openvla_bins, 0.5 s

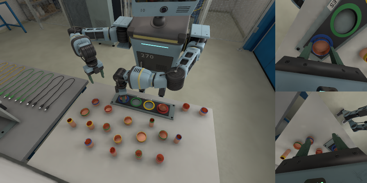R -276 -88 846, 1 65 76, 74 -52 44, 72. L -103 42 884, -1 66 75, 21 74 -64, 57. Base. Camera 727, 0 -66 -75

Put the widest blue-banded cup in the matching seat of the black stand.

120 149 121 128 128 128 177 129 125 125 128 128 128 168 128 128 128
